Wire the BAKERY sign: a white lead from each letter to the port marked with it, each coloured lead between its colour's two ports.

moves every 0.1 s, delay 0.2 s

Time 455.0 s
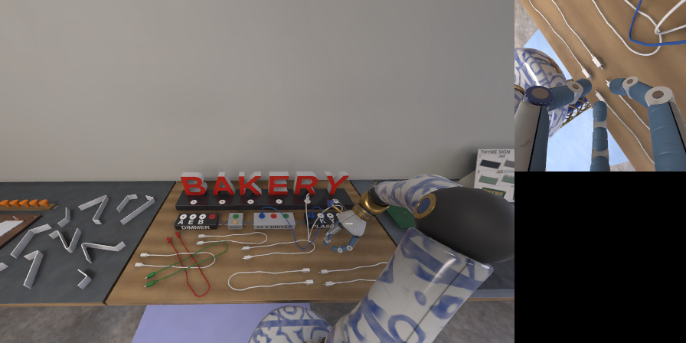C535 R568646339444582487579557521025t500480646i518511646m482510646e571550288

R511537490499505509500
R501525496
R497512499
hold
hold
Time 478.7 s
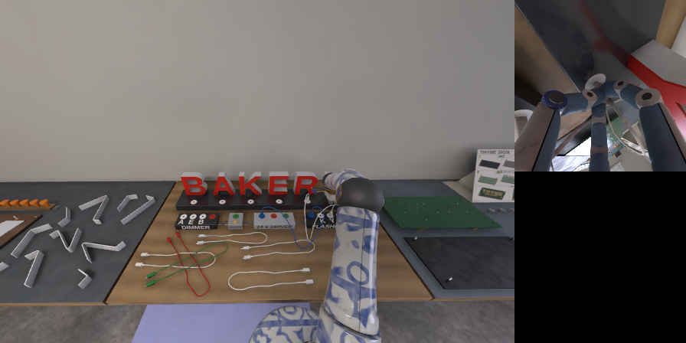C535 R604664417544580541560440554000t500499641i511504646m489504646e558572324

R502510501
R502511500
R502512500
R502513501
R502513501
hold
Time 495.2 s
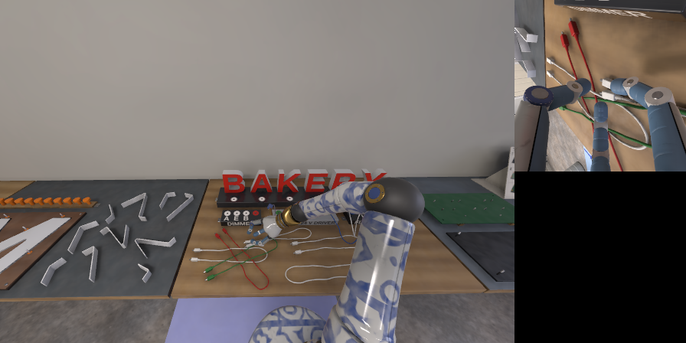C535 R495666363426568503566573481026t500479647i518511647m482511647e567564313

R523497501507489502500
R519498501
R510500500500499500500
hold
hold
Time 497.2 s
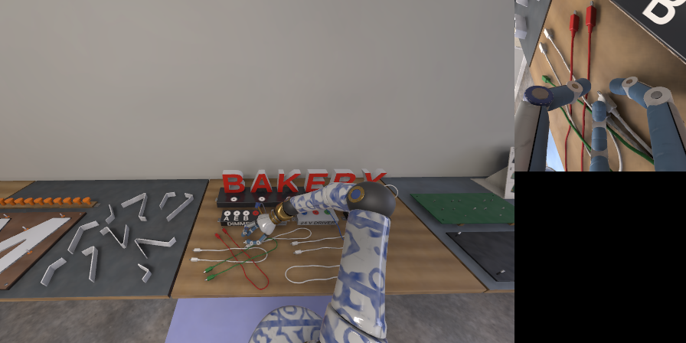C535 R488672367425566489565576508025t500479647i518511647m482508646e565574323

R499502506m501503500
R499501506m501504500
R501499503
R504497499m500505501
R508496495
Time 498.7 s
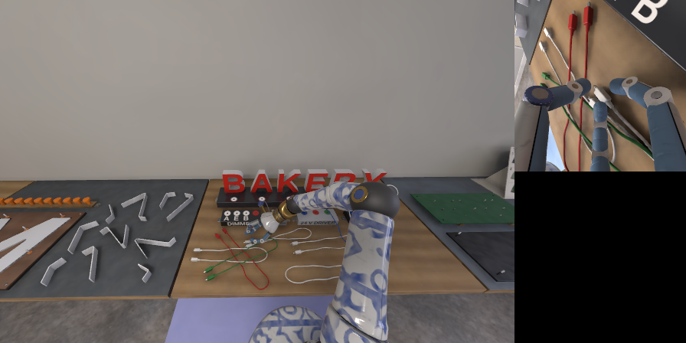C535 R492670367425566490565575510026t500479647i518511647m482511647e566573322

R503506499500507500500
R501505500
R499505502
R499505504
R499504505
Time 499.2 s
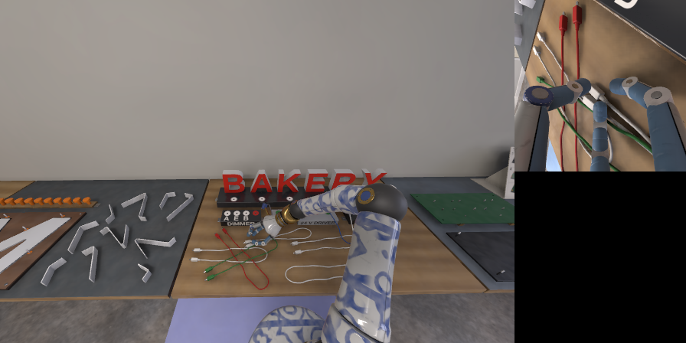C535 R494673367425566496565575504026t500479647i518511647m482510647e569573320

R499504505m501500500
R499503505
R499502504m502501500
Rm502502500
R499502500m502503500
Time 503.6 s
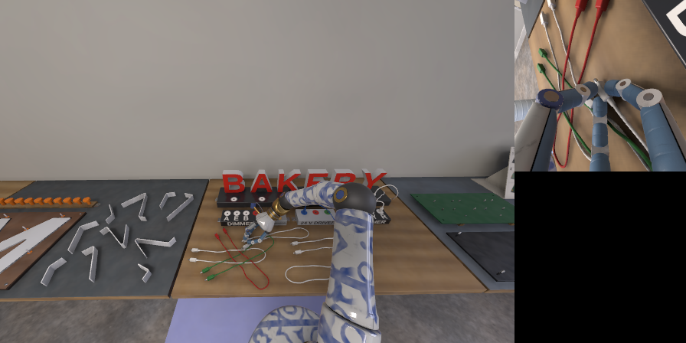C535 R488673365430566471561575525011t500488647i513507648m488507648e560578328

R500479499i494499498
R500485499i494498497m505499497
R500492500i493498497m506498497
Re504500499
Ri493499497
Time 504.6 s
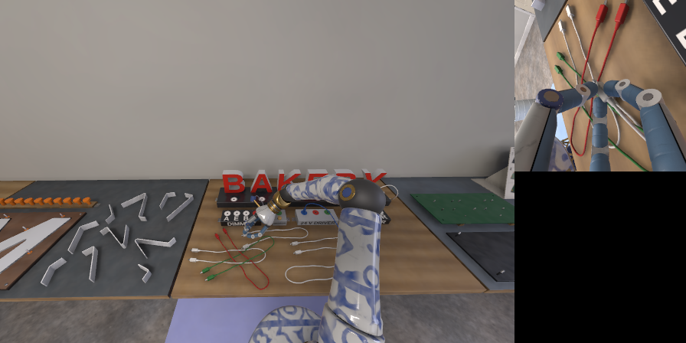C535 R488663365430566471561576524010t500488647i512506647m488507647e560573324

R494484511508498481500t500514491i478489486m521489486
R492481516511497474500t500513492i477489485m523489485
R490481520515496468500t500510494m523491485
R489485522517496465500
R488489522518497464500t500508496i477491485
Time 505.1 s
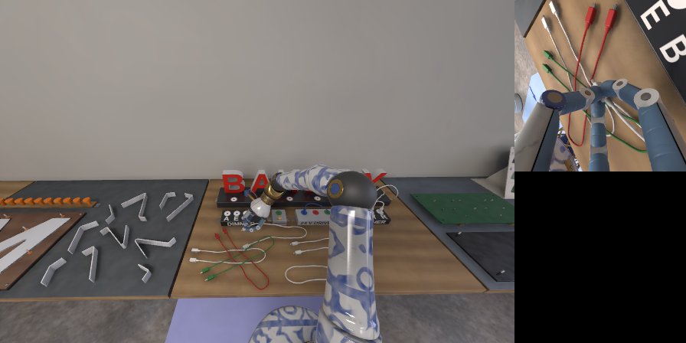C535 R487657370449583477576556533003t500496643i511503646m488503646e547564320

R488493523518497464500
R489496524519497464500
R489498525520496464500
R488503527520496465500
R489508529520497467500i476492484m524492485
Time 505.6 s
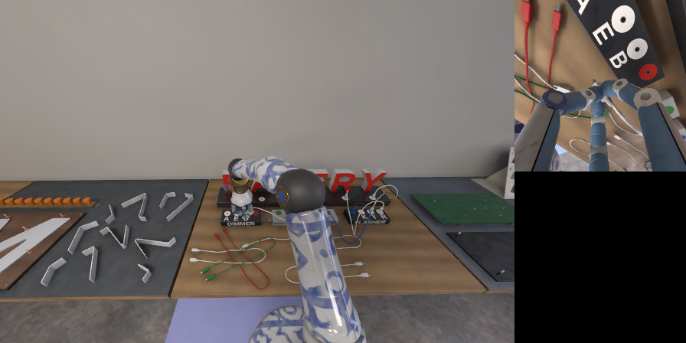C535 R484652383510599504588489546002t500496643i511503646m489503646e517561315

R493516524515497477500
R499520515508498487500
R504517508
R502511503
R501505501
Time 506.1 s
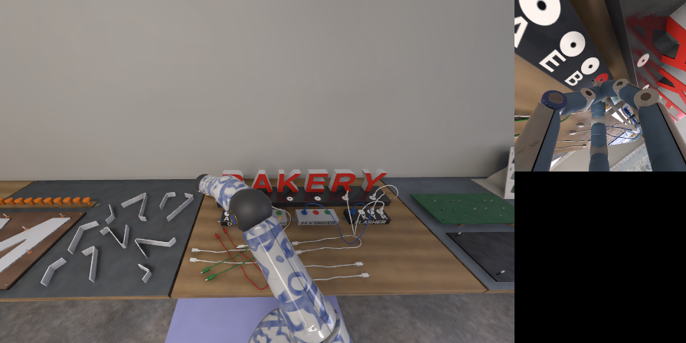C535 R481657396552580530569440541002t500496643i511503646m489504646e494576317

R501503500501500500500
Rt500507496i476492484m525493485
hold
Rt500508495i473491481m527492482
R501504500499500500500t500510494i471490479m529490480e504501503
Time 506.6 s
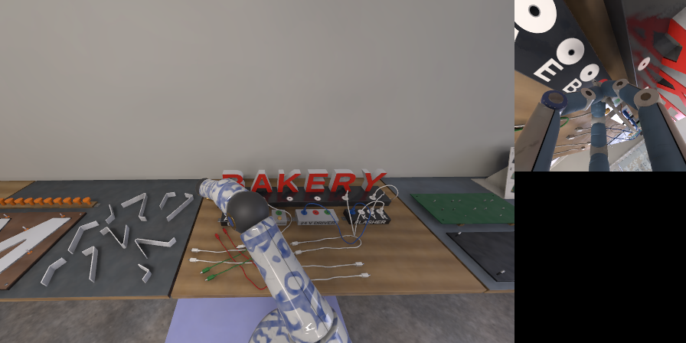C535 R482659396553579531568439540002t500496643i511503646m489504646e493576317

R503507501499500501500
R504508502498500501500
R503507502498499501500
R502505501i470490478m530490479
hold
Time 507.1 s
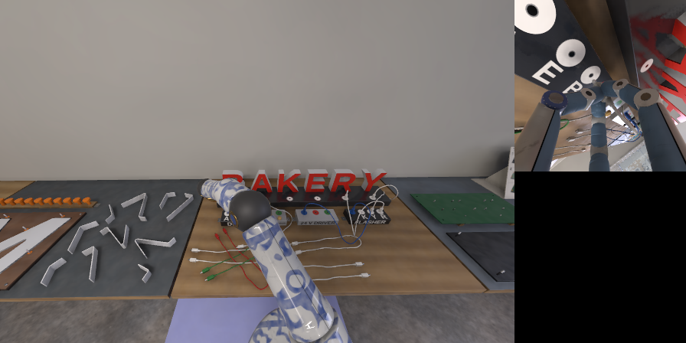C535 R483661397552580530569440541002t500496643i510503646m489504646e495577319

Rt500509495
hold
hold
R500502501
R500503501
R500505501t500508495
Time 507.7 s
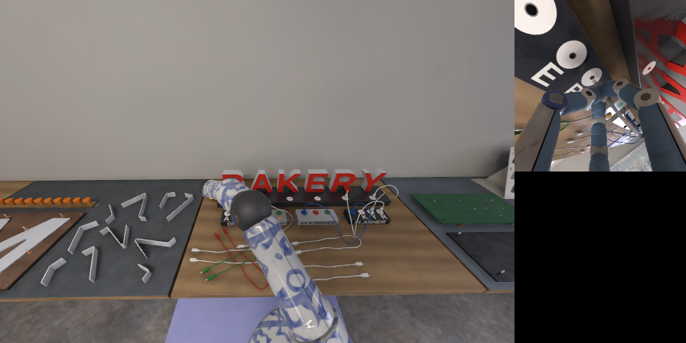C535 R483662397551581529569441542002t500497643i510503646m489504646e495578319

R500506500
R500506500
R500506500
R500507500t500507496i470491478m530491479
R500507500t500506496
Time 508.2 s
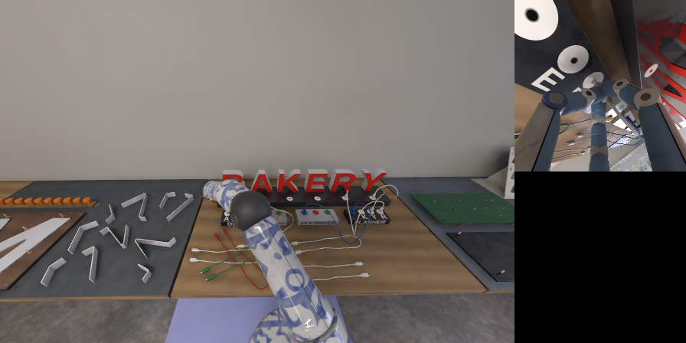C535 R483664397551581530569441542002t500497643i510504646m489504646e495578320

R500508500
R501509500t500506497m530491479
R501510501t500505497
R500509501
R500510501
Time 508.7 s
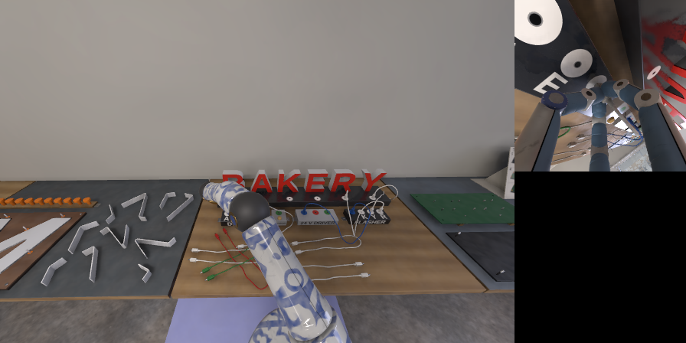C535 R483666397551580530569441542001t500497642i510504646m489505646e494579320

R501512501t500504498
Rt500511493i475486481m526486482
R500502501500500500500
hold
Ri474488482
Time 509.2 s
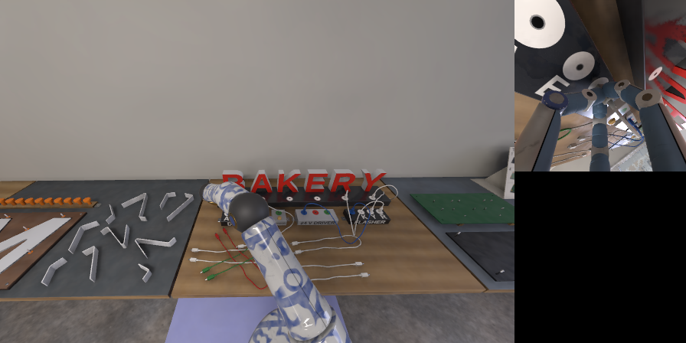C535 R483667398552580530569440541001t500499641i510505646m489505646e494580321

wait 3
R501501501t500508495i480491487m521491487
R501500501t500503498i493497496m508497496
Rt500499500i500501500m500501500
R501500501t500499500i501501500m499501500
Rt500499500i501501500m499501500
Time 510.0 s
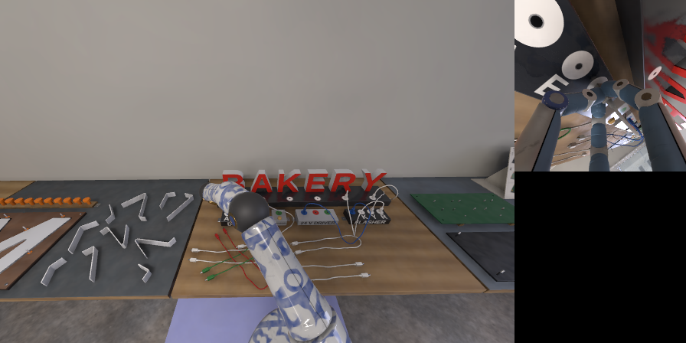C535 R483666397552580530569440541003t500497642i511504646m487505646e494579320

R501500501t500498500i501501500m499501500
Rt500492501i504504500m496504500
R500500500t500486503i506505500m494506500
R499499499t500484503i505504500
R498497498t500491502i503503500m498503500
R496494498t500496501m501500500
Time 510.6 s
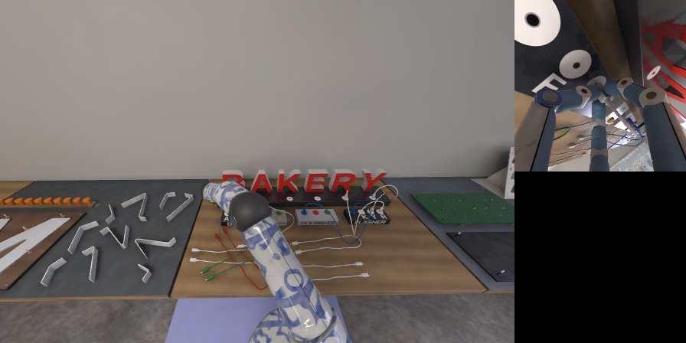C535 R483666397552580530569440541019t500486644i516508646m482509646e494579320

R494491497t500500501
R491486494t500500501
R489480491499501502500
R489472487495503508500
R493467482491505516500
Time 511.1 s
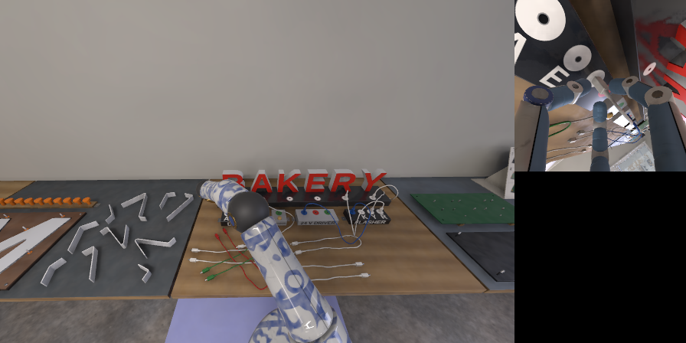C535 R481661396551580530569440542025t500480646i518510646m482510646e494577318

R504472477487506524500
R516480474485508529500
R523489474484508532500
R526494475484508534500
R526497476486509534500
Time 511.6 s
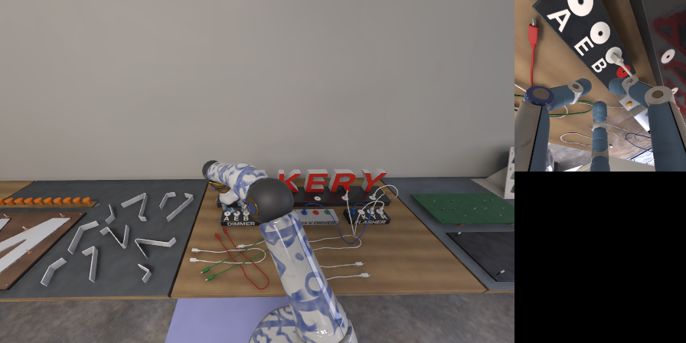C535 R479648385525596512586472542025t500480647i518510646m482510646e508563314

R526498476487509534500
R527500475487508534500e558491491
R528503475488508535500
R528513474490508536500
R524524474492508534500
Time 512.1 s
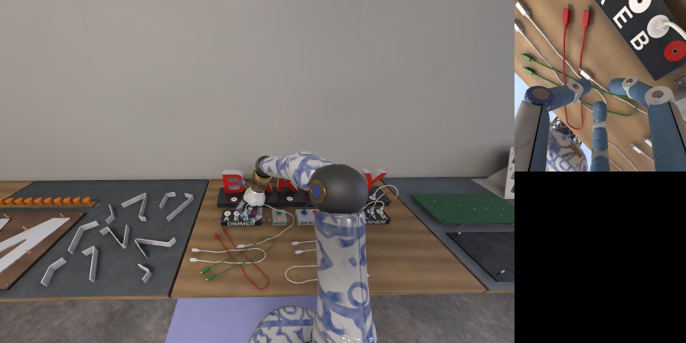C535 R490645371466594490589535528025t500480647i518510646m482510646e538553309

R513537481494506524500
R501545490497503512500
R495539496498501504500
R496525498
R499512499
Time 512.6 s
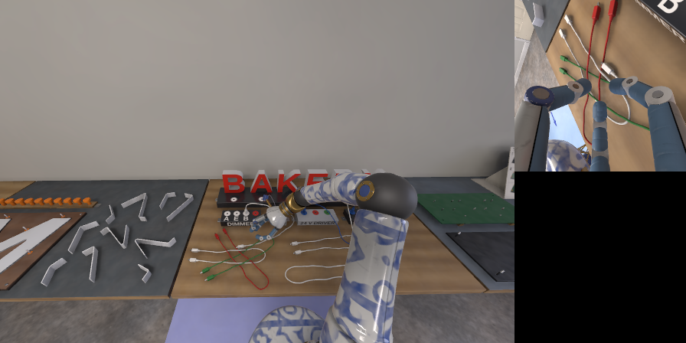C535 R497661360426566486565575512025t500480647i518510646m482510646e562563314

hold
R500501500
hold
R499501500
R494503499501500499500
R488507499501500498500
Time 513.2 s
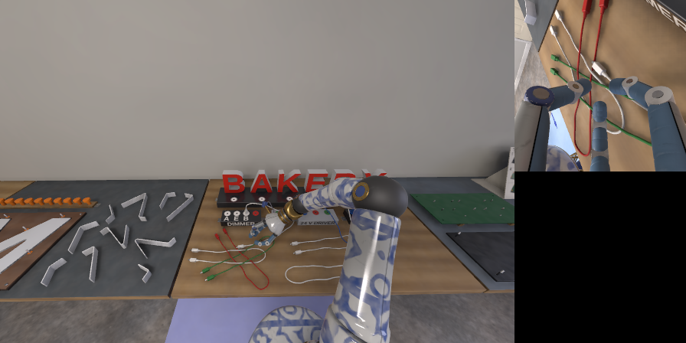C535 R496665360426566486565575512025t500480647i518510646m482510646e562565316

R479511498501500495500
R474514497502500493500
R475515496502499494500
R481515497501500496500
R488513499
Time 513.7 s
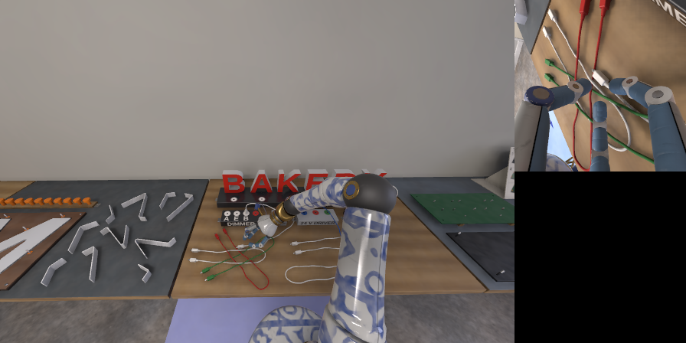C535 R488669359430570487569571513025t500480647i518510646m482510646e557565318

R492510499
R496507499
hold
R499503500m500501501
hold
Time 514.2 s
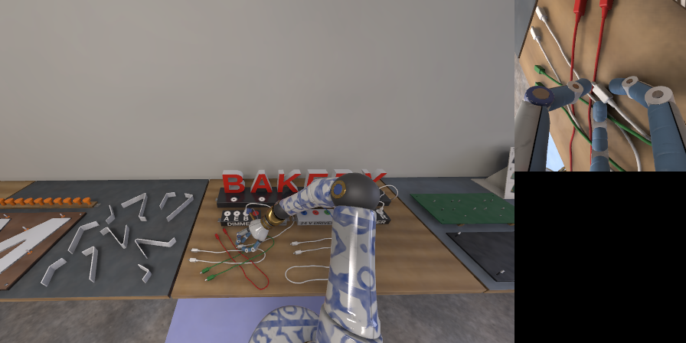C535 R482675358433573488572568514024t500480647i518510646m483509646e553567322

Rm499502501
Rm499503501
Rt500503500i498499500m502501501
Rt500505500i496498501m504499501
R500503500t500505500
Rt500505500i496498500m505498500
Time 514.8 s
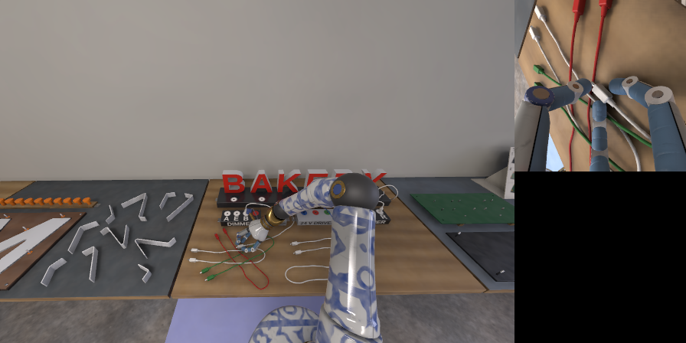C535 R482675358433573487572568514024t500480647i518510646m483509646e553567322

R500503500t500501499i498499499m502500499
Rt500504498i494497497m506498497
Rt500507497i490494495m510496495
R499500500t500507497i490494495m511496495
R499497500m510497496
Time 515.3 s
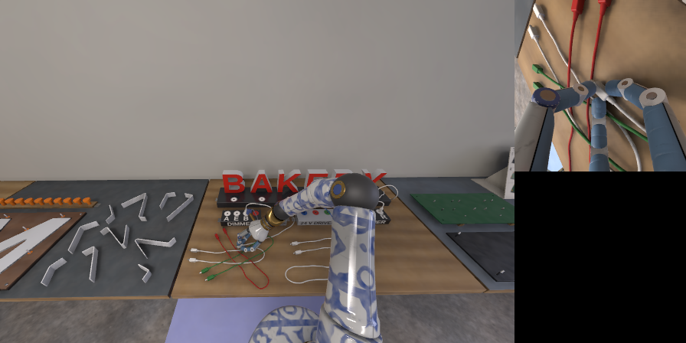C535 R482675358433573488572568514011t500487645i513507646m487505646e553568322

R500493500
R500489500
R500483500t500501500
R500478500
R500479499
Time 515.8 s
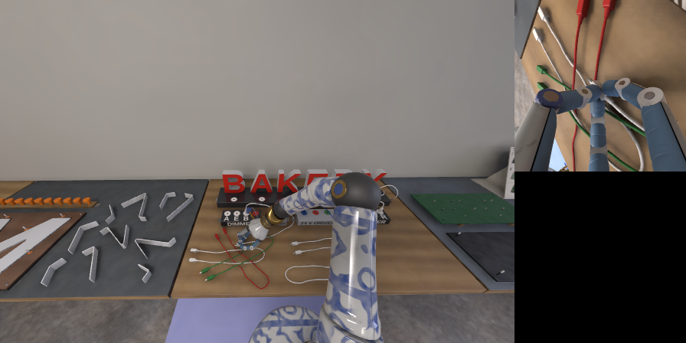C535 R482672358433573488572568514006t500492643i512504645m489503645e552566320

R500484499
R500492500
hold
hold
hold
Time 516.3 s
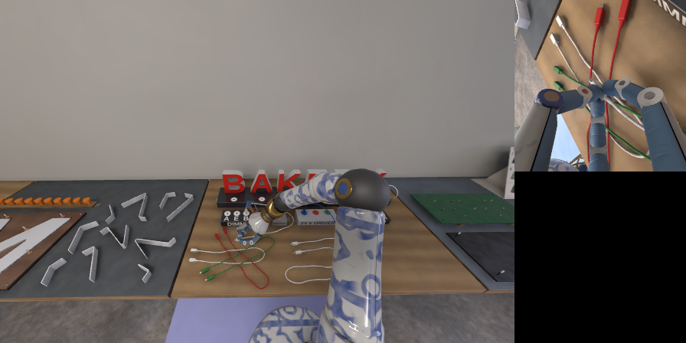C535 R482663358433573488572568514006t500492644i512504645m489503645e551560315

R498494504501498497500t500505497i486494492m514496492
R496485510502495493500t500510494i480491488m520493488
R491474520504489486500
R488467528507485478500i480492488m520493488
R485466533510482473500t500506497
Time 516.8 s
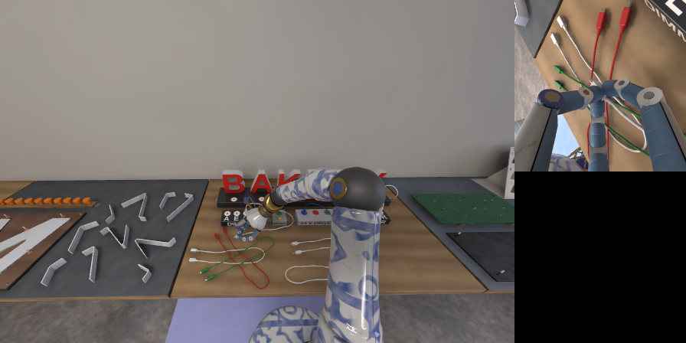C535 R481659361439578486575563519003t500495642i512503645m489502645e547558314

R484470536514480471500i479492487m520493487
R484477537516479472500
R484483537518479473500
R483487537521479474500
R483490538524479476500i479493487m521494487
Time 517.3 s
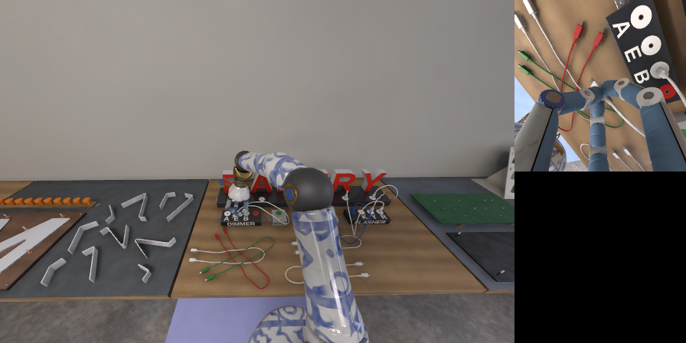C535 R475644379486599492581516556002t500496642i512504645m489502645e524559315

R483493539526479478500
R483497542527479479500
R484505546528480482500e473513498
R485515548527481485500e478516501
R490529540519486490500t500505497
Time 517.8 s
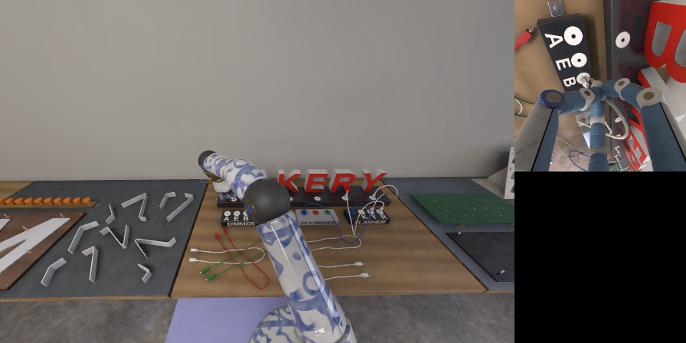C535 R467640404522589541547454575002t500496642i511504645m489502645e502568315

R495537528510492495500
R501536518505496498500m522494487
R503529510i478493487m522495487
R502519505
R501511503
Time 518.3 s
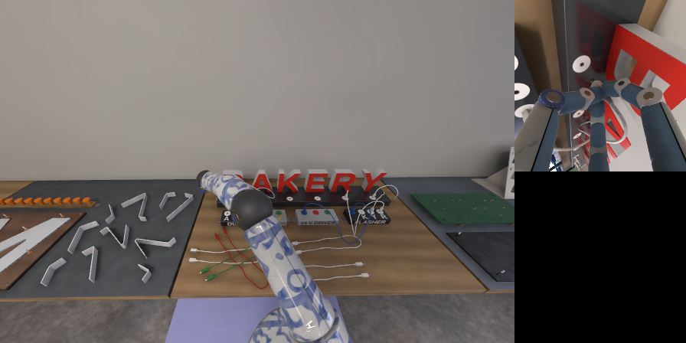C535 R465654419524577559532436570002t500496642i511504645m489502645e495578320

R501506501
hold
hold
hold
R500503501t500507496i475491483m526493483
R501505501499500500500t500508495i474491482m527493482
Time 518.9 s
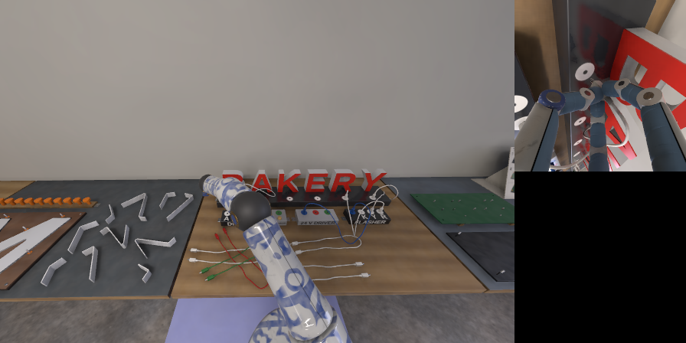C535 R466657419523577559531436570002t500496642i511504645m489502645e495579320

R502507501498501501500
R502508501498501501500i473491482
R501508501498500500500
R501506501t500507496
Rm527493481
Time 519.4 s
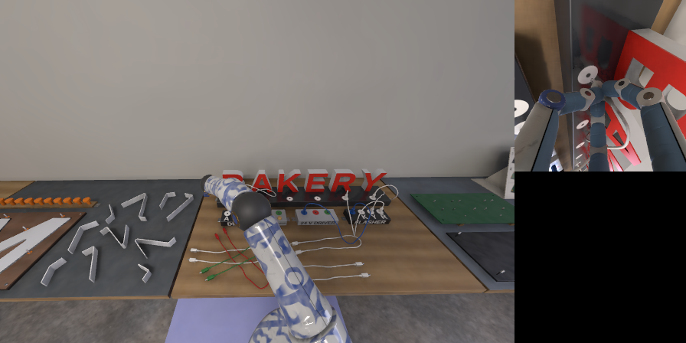C535 R466660420523579557533438571002t500496641i511504645m490502645e495581322

hold
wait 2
R501502500i473491481m528493481
R501503500
R501505500t500506497i472491481
R501506500
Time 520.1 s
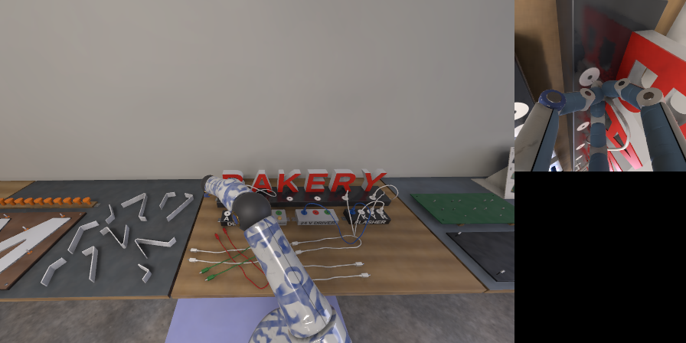C535 R466661420523579557532439572002t500496642i511504645m490502645e495582322

R500506500
R500506500
R500507500t500505497
R500509500i473491482m528493481
R500510500
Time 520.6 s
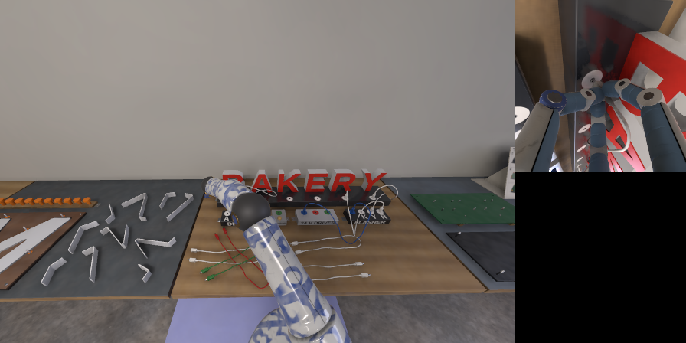C535 R467663420523579557532438572001t500497641i511505645m490503645e495583323

R500510500t500504498
R501511501499500500500m528493481
R501512501
R500513501t500503498
R501512501m528493481
